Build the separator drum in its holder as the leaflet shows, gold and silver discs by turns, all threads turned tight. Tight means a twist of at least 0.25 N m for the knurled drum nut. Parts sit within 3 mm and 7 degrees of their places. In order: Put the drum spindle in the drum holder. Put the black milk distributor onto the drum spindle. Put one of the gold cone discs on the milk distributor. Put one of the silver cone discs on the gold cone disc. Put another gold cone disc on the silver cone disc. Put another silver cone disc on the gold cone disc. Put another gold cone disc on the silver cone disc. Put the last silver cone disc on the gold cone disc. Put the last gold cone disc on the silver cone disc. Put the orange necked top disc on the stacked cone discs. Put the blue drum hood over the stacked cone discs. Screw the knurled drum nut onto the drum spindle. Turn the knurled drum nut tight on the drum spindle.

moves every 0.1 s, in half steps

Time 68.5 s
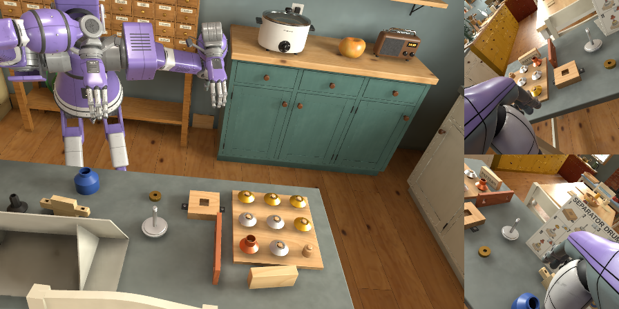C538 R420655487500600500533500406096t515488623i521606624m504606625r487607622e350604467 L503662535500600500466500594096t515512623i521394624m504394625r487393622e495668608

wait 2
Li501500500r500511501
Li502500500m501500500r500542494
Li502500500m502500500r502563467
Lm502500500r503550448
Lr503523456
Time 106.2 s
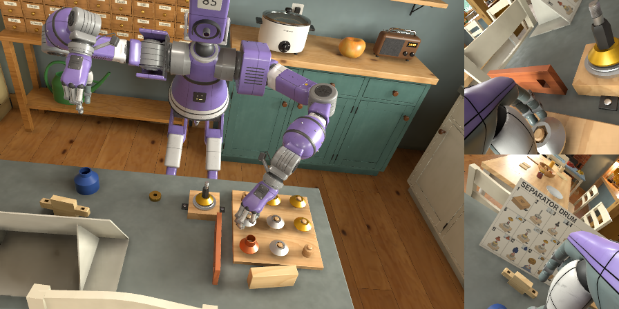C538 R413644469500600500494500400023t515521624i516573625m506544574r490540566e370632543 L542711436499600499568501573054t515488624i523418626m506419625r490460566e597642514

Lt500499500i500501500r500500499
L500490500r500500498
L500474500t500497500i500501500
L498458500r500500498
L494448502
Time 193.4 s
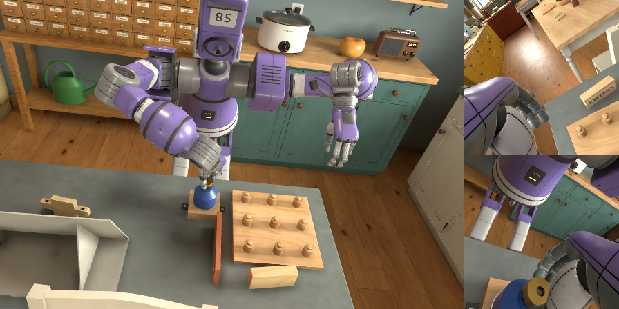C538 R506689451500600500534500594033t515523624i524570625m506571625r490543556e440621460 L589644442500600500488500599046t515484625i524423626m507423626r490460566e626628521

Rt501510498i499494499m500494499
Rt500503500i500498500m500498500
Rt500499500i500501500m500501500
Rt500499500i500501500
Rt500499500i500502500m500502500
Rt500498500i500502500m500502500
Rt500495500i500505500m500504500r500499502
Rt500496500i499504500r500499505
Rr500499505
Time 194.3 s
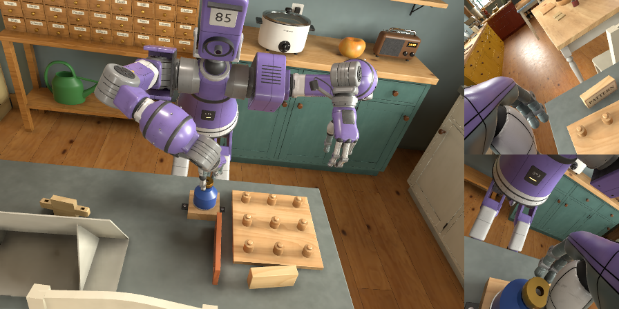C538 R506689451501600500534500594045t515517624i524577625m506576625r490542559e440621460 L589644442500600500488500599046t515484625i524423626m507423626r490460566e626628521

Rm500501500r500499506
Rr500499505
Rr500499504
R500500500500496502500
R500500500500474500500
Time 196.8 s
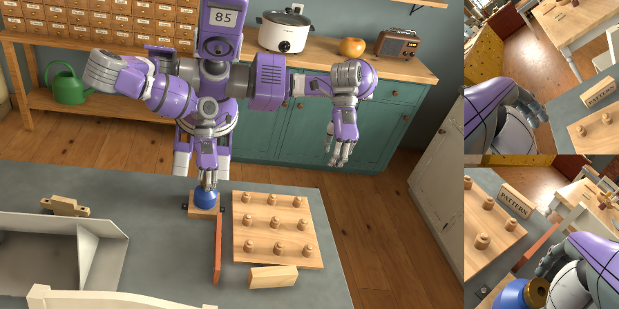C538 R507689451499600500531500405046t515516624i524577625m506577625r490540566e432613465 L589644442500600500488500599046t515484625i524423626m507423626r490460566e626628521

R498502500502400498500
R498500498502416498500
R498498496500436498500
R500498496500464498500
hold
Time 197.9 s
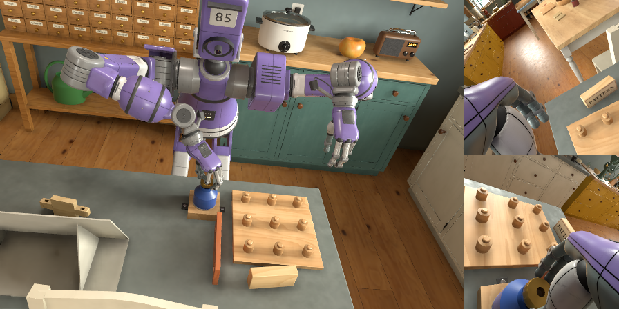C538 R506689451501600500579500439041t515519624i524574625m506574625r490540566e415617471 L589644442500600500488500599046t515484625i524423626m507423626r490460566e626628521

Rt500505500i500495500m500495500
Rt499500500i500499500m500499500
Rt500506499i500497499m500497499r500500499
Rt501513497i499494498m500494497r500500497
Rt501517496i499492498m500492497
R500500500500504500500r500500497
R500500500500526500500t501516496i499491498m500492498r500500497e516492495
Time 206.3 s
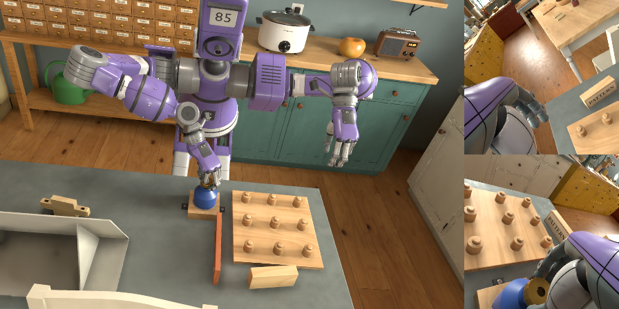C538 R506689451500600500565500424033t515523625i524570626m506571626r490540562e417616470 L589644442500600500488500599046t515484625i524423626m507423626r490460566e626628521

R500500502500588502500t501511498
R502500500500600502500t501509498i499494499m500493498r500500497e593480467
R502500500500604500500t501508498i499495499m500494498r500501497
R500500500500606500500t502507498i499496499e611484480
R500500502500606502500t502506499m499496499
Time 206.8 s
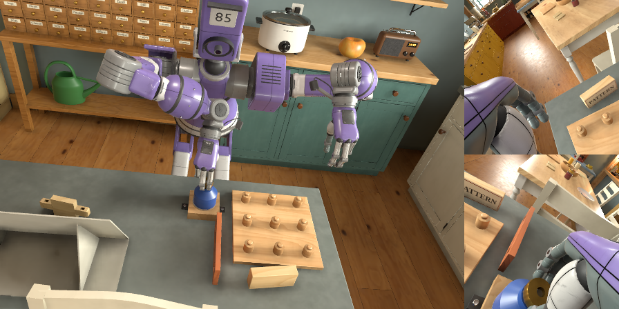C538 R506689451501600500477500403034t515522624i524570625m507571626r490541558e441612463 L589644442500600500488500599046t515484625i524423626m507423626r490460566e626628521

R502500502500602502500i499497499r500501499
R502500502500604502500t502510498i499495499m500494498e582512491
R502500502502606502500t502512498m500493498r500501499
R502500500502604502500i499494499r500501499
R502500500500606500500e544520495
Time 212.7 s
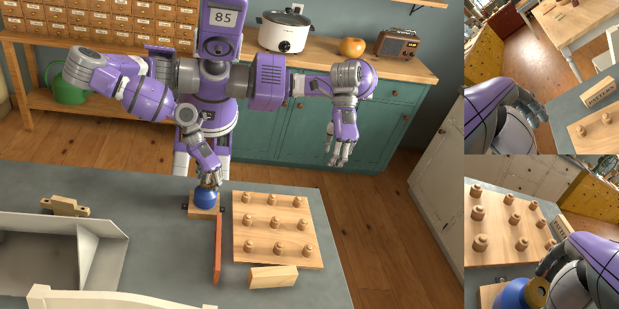C538 R506689451500600499577500437047t516516624i524578626m506577626r490540566e416617471 L589644442500600500488500599046t515484625i524423626m507423626r490460566e626628521

hold
hold
Rt499503500i500497500m500496500
Rt499505500i500494500m500494500
Rm500494500
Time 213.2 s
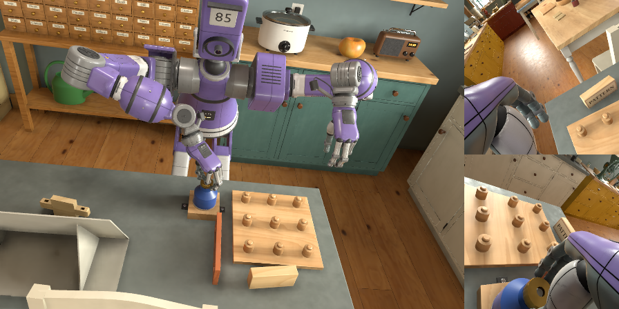C538 R506689451500600499579499438039t515519624i524574626m506573626r490540566e415617471 L589644442500600500488500599046t515484625i524423626m507423626r490460566e626628521

Rt500505500i500494500m500496500
Rt500504500m500499500
Ri500497499m500497498
Rt501510498i499495499m500493498r500501498
Rt501516496i499492498m499491497r500500497
R500500500500504500500t501515496r500500497
R500500500502526500500i499491498m500490497r500500497
R500500500502552500500t501512498i499493499m500492498r500500497e530490487
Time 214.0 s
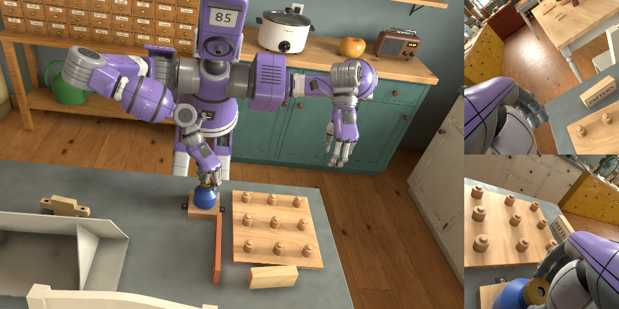C538 R506689451500600500573500432033t515522624i524570625m506571625r490540562e416617470 L589644442500600500488500599046t515484625i524423626m507423626r490460566e626628521

R500502502500578500500t501509498i499494499m500493498r500500497
R500502502500596502500t501510498r500500497
R500502502500604502500t501511498r500501497e603480467
R502502502500604502500t501512498i499493499m500492498
R502500502500602502500r500501498
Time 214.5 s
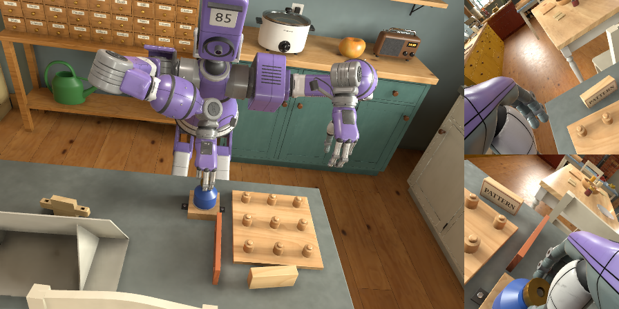C538 R507689451501600500496500400033t514522624i524570626m506570625r490541558e438613463 L589644442500600500488500599046t515484625i524423626m507423626r490460566e626628521

R500500502500604502500r500501498e599498485
R502502502500604502500t502511498i499494498m499493498
R502502502500604502500t502510498i499495498r500501499
R502500502502606500500t502508499i500496499m500494499e560520494
R502500502502606500500
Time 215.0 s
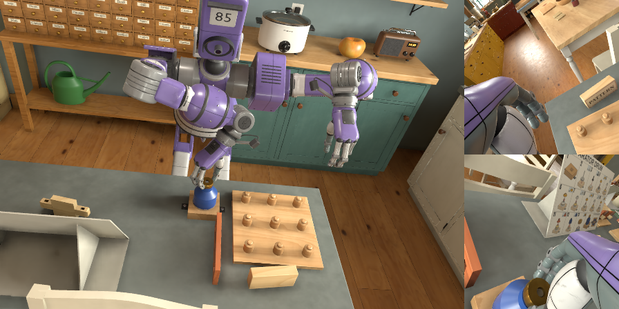C538 R507690451500600499420500440033t514522624i524570625m506571626r490542556e459616460 L589644442500600500488500599046t515484625i524423626m507423626r490460566e626628521

R502502502502604500500t502511498i499494499m500493498e542498505
R502502500502604500500t502510498
R504500500500602500500t501509498i499495499
R502500500500604498500m500494498e496520492
R500502498500602498500
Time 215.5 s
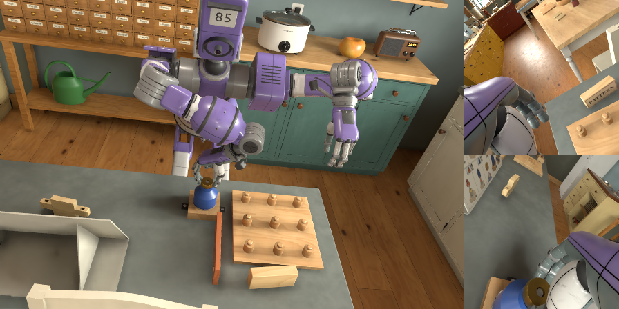C538 R507690451500600499409500541034t515522624i524570625m507571626r490543556e465618460 L589644442500600500488500599046t515484625i524423626m507423626r490460566e626628521

R502502498500606498500
R502500498502606498500
R500500498502602498500t501511498i499494499m499492498
R500502498500604500500i499493499
R500502500500604500500
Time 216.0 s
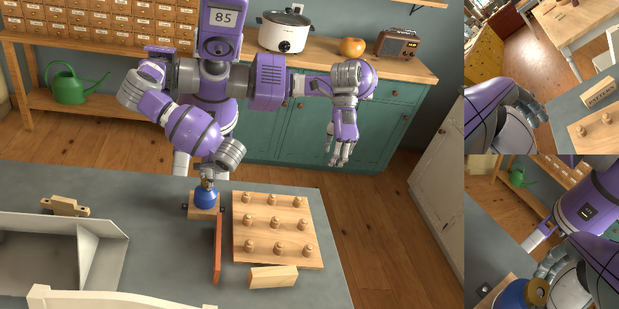C538 R506690451499600500484500599033t515522624i524570626m506571626r490543556e453622458 L589644442500600500488500599046t515484625i524423626m507423626r490460566e626628521

R500500500500586498500
R500500498500568498500
R500500498500538498500t501510498i499495498m500494498
Rt501508499i499496499m500495499
Rr500500501
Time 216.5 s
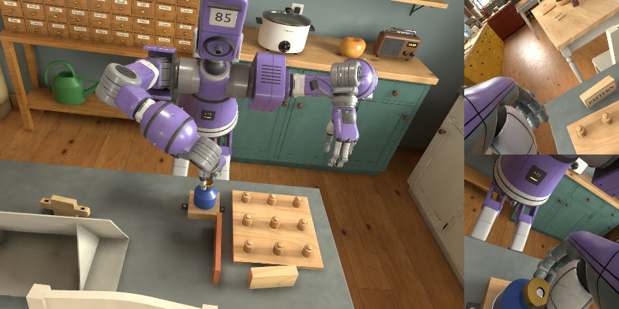C538 R506690451500600500534500594033t515522624i524570625m506570626r490543556e441621459 L589644442500600500488500599046t515484625i524423626m507423626r490460566e626628521

Rt501510498i499495499m500494498
Rt501508498i499495499m500495498
Rt500502500i500498500m500498500r500500499
R502500498t500499500i500501500m500501500r500500499
Rt500498500i500501500m500501500
Rt500498500i500502500m500502500
Rt500497500i500502500m500502500
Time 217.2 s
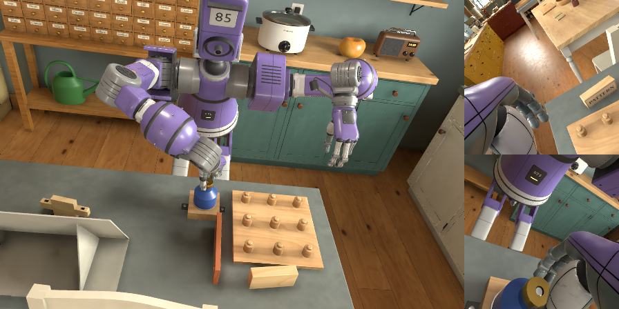C538 R507690451500600500534500594038t515520624i524573626m507573626r490543556e441621459 L589644442500600500488500599046t515484625i524423626m507423626r490460566e626628521

Rt500495500i500506500m500506500r500499502
R500500500500502500500t500497500m500505499r500499505
Ri499503499m500503499r500499505
Rr500499506
Rr500499505
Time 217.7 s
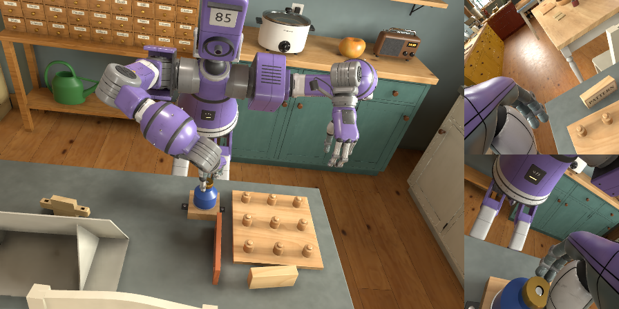C538 R507690451500600500534500594047t515516624i523578625m507578625r490541562e441621459 L589644442500600500488500599046t515484625i524423626m507423626r490460566e626628521

Rr500499504
R500500500500494500500r500500503
R502500500500474500500m499499500
R502500500500448500500r500500501e544502493
R502502500498422500500
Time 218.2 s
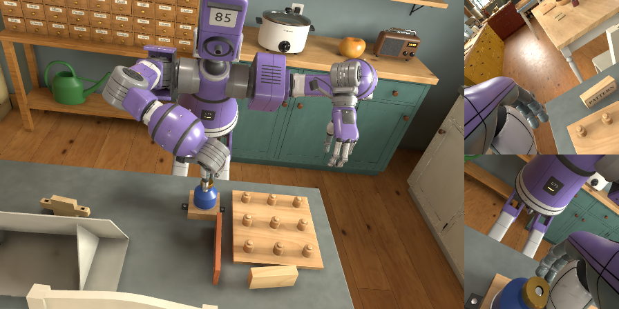C538 R507690451501600500515500599047t515516624i523578625m506577625r490541566e446621459 L589644442500600500488500599046t515484625i524423626m507423626r490460566e626628521

R502502502498404500500
R502500502500398502500
R500500502500396502500e564498502
R500500502500394502500
R500500502498396500500
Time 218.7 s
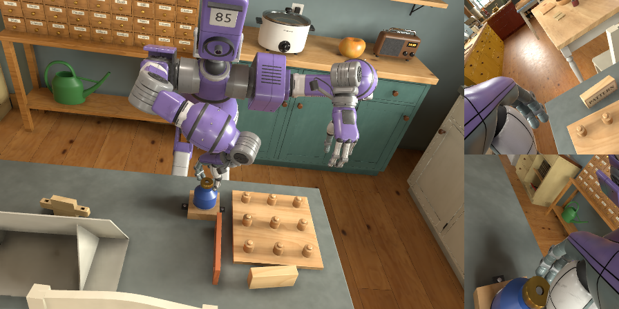C538 R507690451500600500422500563046t515516624i523578625m506577625r490540566e462622458 L589644442500600500488500599046t515484625i524423626m507423626r490460566e626628521

R500500502498396500500e524476511
R500500502500396500500
R500498502500396502500
R498500500498398500500
R498500500500398500500
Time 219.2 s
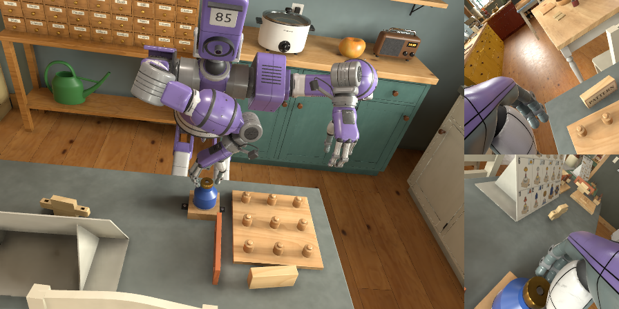C538 R507690451501600500405500470046t515516624i523578625m506577625r490540566e463616460 L589644442500600500488500599046t515484625i524423626m507423626r490460566e626628521

R498500502500398500500e464476507
R498500500500398500500
R498500500500398500500
R498500500500398500500e424486509
R498500500500396500500
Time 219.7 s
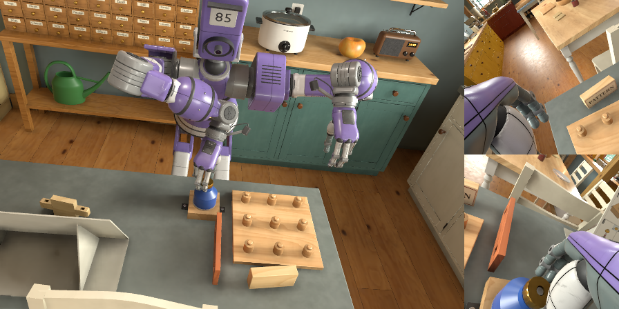C538 R506690451500600500472500404046t515516624i523578625m506577625r490540566e448611462 L589644442500600500488500599046t515484625i524423626m507423626r490460566e626628521

R498500500500398498500
R498500498502398498500e389512522
R498500498502398500500
R498500498500398498500e405518535
R498500498500412498500
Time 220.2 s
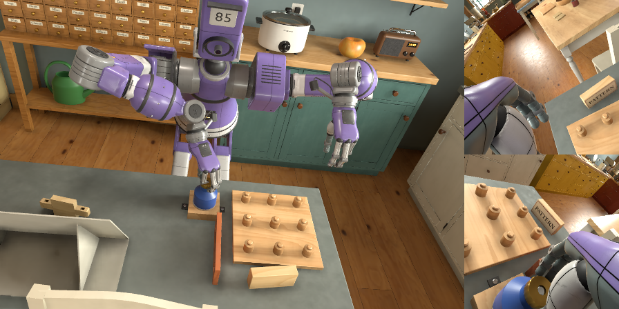C538 R506690451499600500562500422046t515516624i523578625m506577625r490540566e422614468 L589644442500600500488500599046t515484625i524423626m507423626r490460566e626628521

R500498496500434498500
R500498494500464498500
R500500496
hold
hold
Rt500503500i500498501m500497500
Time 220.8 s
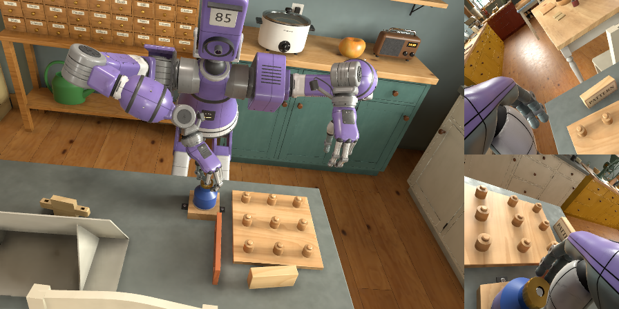C538 R506690451500600499579499438046t515516624i523578625m506577625r490540566e416616471 L589644442500600500488500599046t515484625i524423626m507423626r490460566e626628521

Rt500508500i500492501m500492500
Rt500504500i500495500m500496500
Rt500511498i500495499m500495499r500500499
Rt502525493i499489497m500489496r500500497
Rt504538485i498482495m500482493
R500498500500504500500t504539484i498480494m500482493r500500497
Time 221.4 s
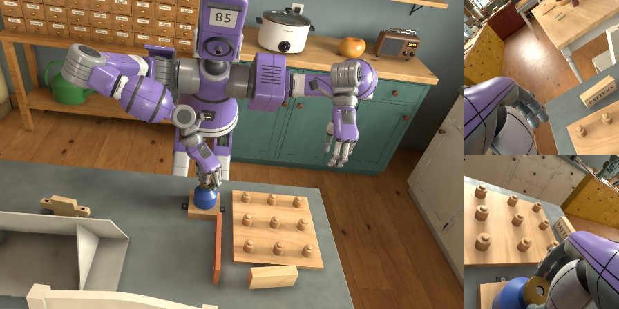C538 R506690451500600499578500438032t515524624i523571625m506570625r490540564e416616471 L589644442500600500488500599046t515484625i524423626m507423626r490460566e626628521

R500500500502524500500t504539484i498479494m499481493r500500497
R502500500502552500500r500500497
R502500502500578500500t505538484i498480494r500500497e557486476
R500500502500596500500t505536486i498482495m500483494r500501497
R500500502500602502500t505533487i498483495m500484494
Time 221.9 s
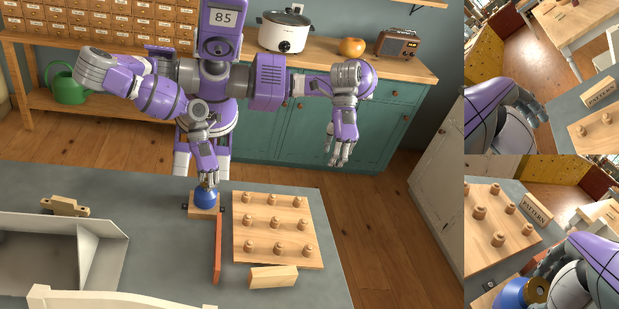C538 R506690451501600500534500406031t514524624i524571625m505570625r490541559e427614466 L589644442500600500488500599046t515484625i524423626m507423626r490460566e626628521

R502500500500604502500t505531489i498484496m500485495r500501497e613482474
R502500500500604502500t505529490i498485496m500486495
R502500502500606502500i498486496r500501498
R502500500500606502500t505527491m500487495e592506491
R502500500500604502500i498487497r500501499
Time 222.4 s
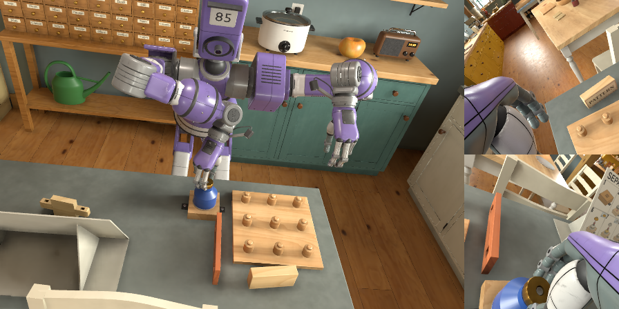C538 R506690451501600500441500419031t515524624i524571625m506570625r490542556e453613461 L589644442500600500488500599046t515484625i524423626m507423626r490460566e626628521

R502500500500604502500
R502500500500604500500
R502500500500606500500
R502500498502604500500t504528491i498485496e524522495
R502500498502606500500
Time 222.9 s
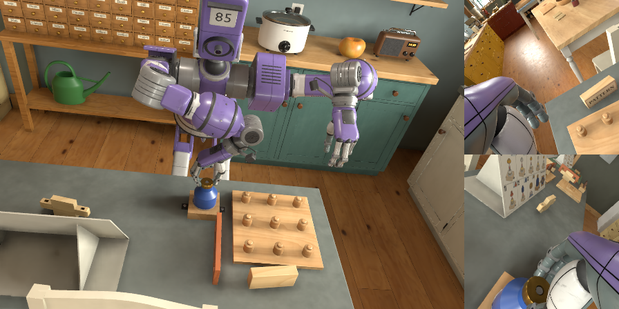C538 R507690451500600499400500504031t516524624i524571625m506570625r490543555e464619460 L589644442500600500488500599046t515484625i524423626m507423626r490460566e626628521

R502500498500604500500
R502500498500604498500
R500500498500604498500e472510493
R500500498502604498500
R500500498500604500500t503529490m499486495
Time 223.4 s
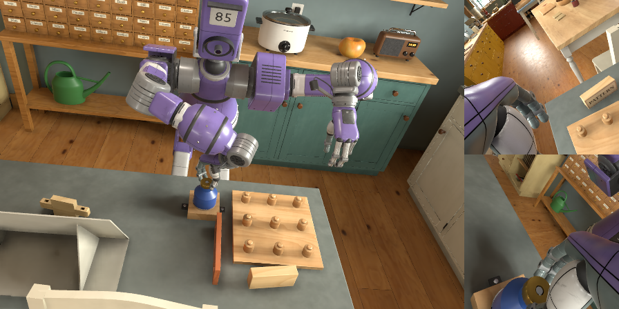C538 R507690451500600500447500585031t516524624i524571625m506570625r490543555e459623458 L589644442500600500488500599046t515484625i524423626m507423626r490460566e626628521

R500500498500606500500
R500500498500600498500e428492506
R500500498500586498500
R500498500500568498500
R502498500502538498500t508529490m500484494
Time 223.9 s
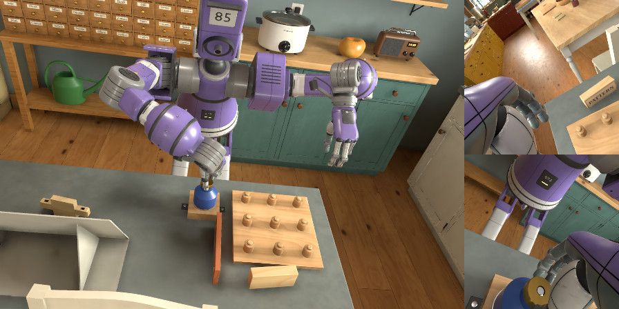C538 R506690451500600499528501596031t510525624i524570625m506571625r490543555e442622459 L589644442500600500488500599046t515484625i524423626m507423626r490460566e626628521

hold
R502500500500502500500t512528490
hold
Rt509521494i497490497m500489496
Rt503508499i499497499m500497499
R500498500t499500500i500501500m500501500
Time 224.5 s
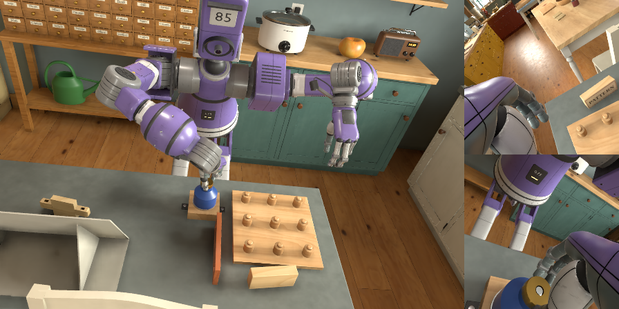C538 R507690451500600500533500594032t511524624i525571625m506570625r490543555e441622459 L589644442500600500488500599046t515484625i524423626m507423626r490460566e626628521

Rt499499500i500501500m500502500
Rt500499500i500502500m500502500
Rt500499500i500502500m500502500
Rt501494500i500505500m500505500r500499502
Rt503493500i499505500m500505500r500499505
Rt504495500i499503500m500503500r500498508
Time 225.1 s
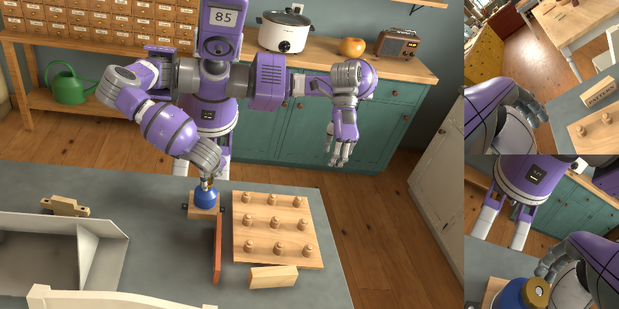C538 R507690451500600500534500594044t511518624i525577625m506576625r490542557e441622459 L589644442500600500488500599046t515484625i524423626m507423626r490460566e626628521

Rr500498506
Rt502500500r500499505
hold
R500500500500498500500r500500502
R500500500500486500500
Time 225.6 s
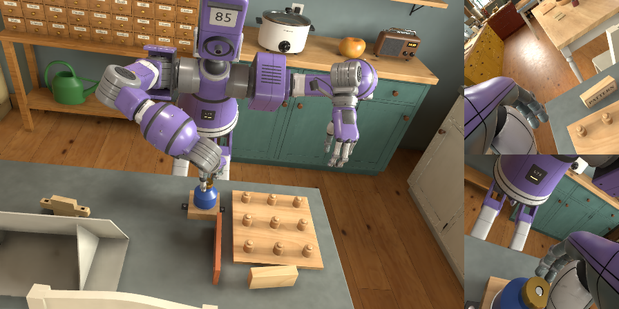C538 R507690451500600500534500594047t514516624i524578625m506577625r490540565e441622459 L589644442500600500488500599046t515484625i524423626m507423626r490460566e626628521

R502500500500470500500r500500501
R502502500500454500500
R502500500500446500500
R502500500500450500500
R500500500500462500500
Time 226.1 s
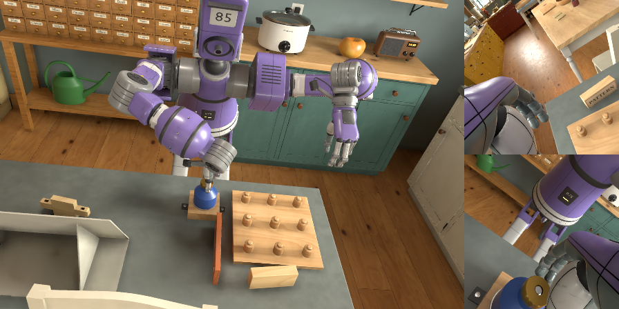C538 R507690451501600500494500600047t514516624i524578625m506577625r490540566e450624457 L589644442500600500488500599046t515484625i524423626m507423626r490460566e626628521

R500500502500478502500
hold
hold
hold
Rt501505500i500495500m500495500
Rt501511500i500489500m500489500
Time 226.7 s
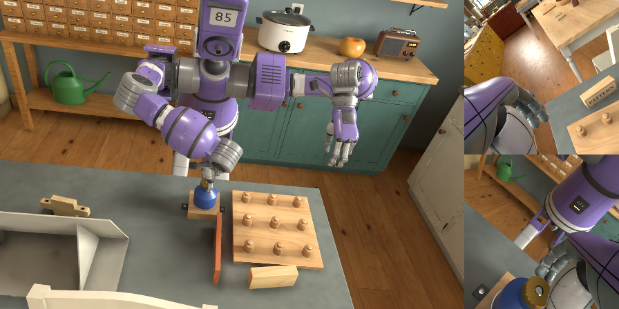C538 R507690451500600500484500599045t514517624i524576625m506576625r490540566e452624457 L589644442500600500488500599046t515484625i524423626m507423626r490460566e626628521

Rt501511500i500489500m500488500
Rt500501500i499500500m500500499
Rt501515496i498494498m500495497r500500498
Rt503531489i498487496m500488494r500500497
Rt504538485i498481494m499483493
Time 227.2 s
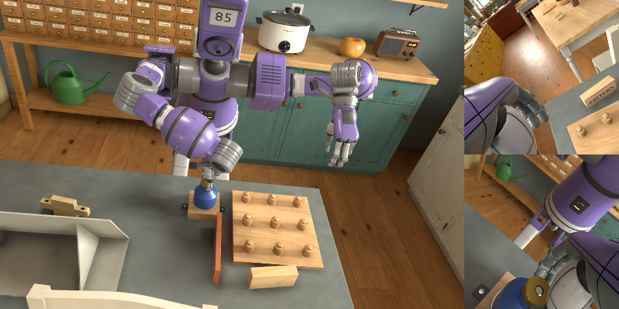C538 R507690451500600500484500599032t515524624i524572625m506570624r490540564e452624457 L589644442500600500488500599046t515484625i524423626m507423626r490460566e626628521

Rr500500497
R500500500500506498500t504538485i497478494m500480493r500500497e496494502
R500500500498518498500
R500500500498528500500t504538484r500500497
R500500500500530500500
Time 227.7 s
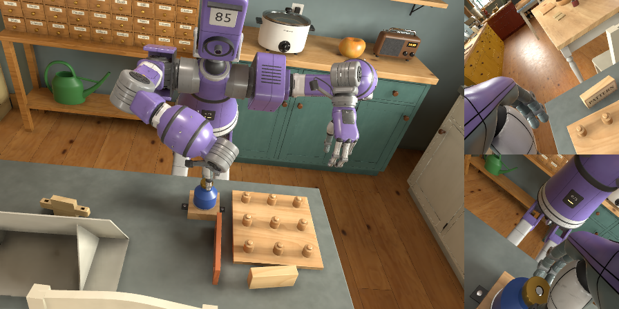C538 R507690451500600500496500600031t513524624i524571625m507570625r490540560e450623458 L589644442500600500488500599046t515484625i524423626m507423626r490460566e626628521

R502500498500528500500
R502500498500522500500t510538484r500501498
R502500498500518500500t512537485i497481494r500501498
R502500498500516500500t513535486m498481492
R502500498500516500500t513534487i497482495m498482493r500501499
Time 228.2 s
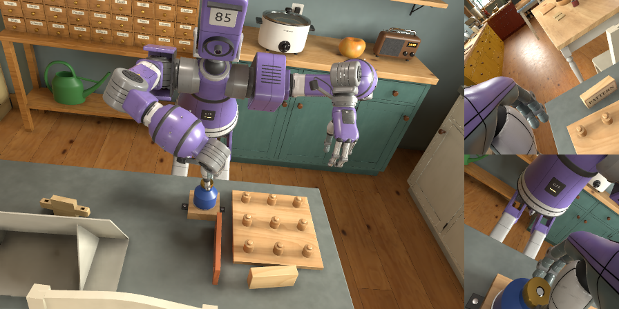C538 R506690451500600500515500599030t509525623i526570625m507570625r490541557e446623458 L589644442500600500488500599046t515484625i524423626m507423626r490460566e626628521

R502500498498516500500t514533488i496483495
R502500500498512498500t514532488r500501499
R502500498500512498500t515532488m499483493r500501499
R500500498500512500500t516531489m499484494
R500500500500512500500
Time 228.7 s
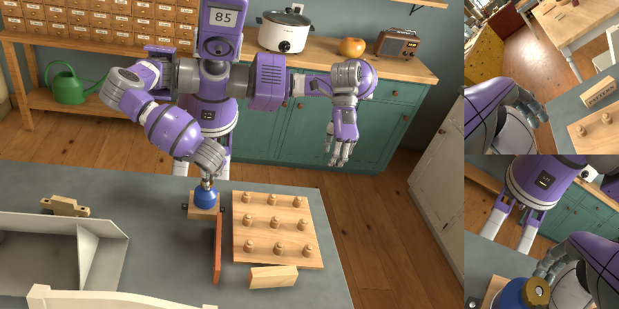C538 R507690451500600500525500597030t509525623i525570625m507570625r490543556e443622459 L589644442500600500488500599046t515484625i524423626m507423626r490460566e626628521

R500500500500510500500t517531489m498484494
R498500498500510500500
R496500500500510500500
R496500500500508500500t516530489m500488496
R498500500500506500500
